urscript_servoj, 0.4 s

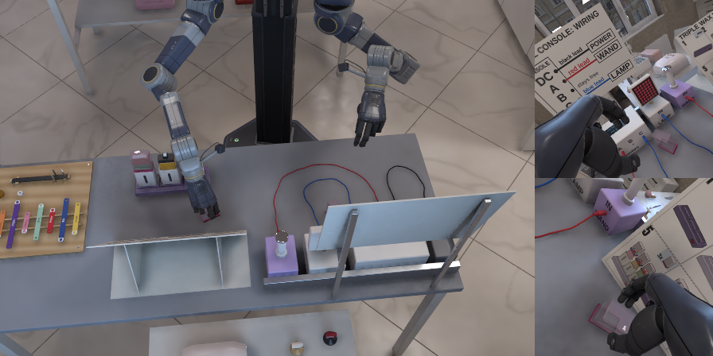R joints 20 71 -70 48 68 -64 -11, 662 -122 66, -13 -9 -99, 81 57 -16, 46, tips 15 15 125, 24 76 125, 6 76 125, -10 40 66, -22 39 59. L joints 75 62 -53 116 58 -80 24, 494 320 274, 30 -13 -94, -95 -5 -30, 48, tips 15 -15 125, 23 -78 125, 6 -78 126, -10 -40 66, -21 -39 60. Torso joints 557. Base. Camera 1499 183 1520, -55 -8 -83, -12 99 -1
servoj([0.3440, 1.2380, -1.2166, 0.8451, 1.1796, -1.1182, -0.1965]) # right
rq_move(132) # right
set_thumb([0.015, 0.015, 0.125]) # right
set_index([0.024, 0.076, 0.125]) # right
set_middle([0.006, 0.076, 0.125]) # right
set_ring([-0.010, 0.040, 0.066]) # right
set_little([-0.022, 0.039, 0.059]) # right
servoj([1.3042, 1.0762, -0.9190, 2.0172, 1.0141, -1.3980, 0.4189]) # left
rq_move(127) # left
set_thumb([0.015, -0.015, 0.125]) # left
set_index([0.023, -0.078, 0.125]) # left
set_middle([0.006, -0.078, 0.126]) # left
set_ring([-0.010, -0.040, 0.066]) # left
set_little([-0.021, -0.039, 0.060]) # left
set_torso([0.557])
set_base([0.000, 0.000, 0.0000])

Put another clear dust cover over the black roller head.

servoj([0.3438, 1.2182, -1.2224, 0.8364, 1.1731, -1.0952, -0.2049]) # right
rq_move(171) # right
set_thumb([0.015, 0.022, 0.125]) # right
set_index([0.024, 0.067, 0.125]) # right
set_middle([0.006, 0.068, 0.125]) # right
set_ring([-0.010, 0.040, 0.065]) # right
set_little([-0.021, 0.039, 0.059]) # right
servoj([1.3053, 1.0736, -0.9207, 2.0179, 1.0125, -1.3967, 0.4177]) # left
set_thumb([0.015, -0.014, 0.125]) # left
set_index([0.023, -0.078, 0.126]) # left
set_middle([0.006, -0.078, 0.125]) # left
set_base([0.000, 0.000, 0.0002])
